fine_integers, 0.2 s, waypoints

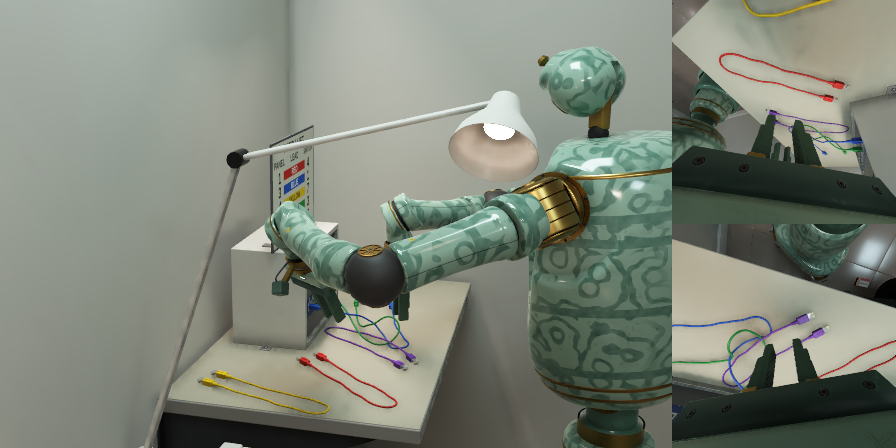R 424 106 916, 0 -2 -100, -78 62 -1, 25. L 447 306 966, -13 -45 -88, 96 -27 -1, 25. Base. Camera -507 1544 1534, 59 -77 -24, -79 -61 0
42368,10591,91570,13614,-28153,308,2510,44741,30601,96601,22265,16991,-5565,2481,0,0,0

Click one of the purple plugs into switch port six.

42195,10597,91219,9404,-29267,553,2510,44728,30586,96611,22264,16989,-5563,2481,21,10,1
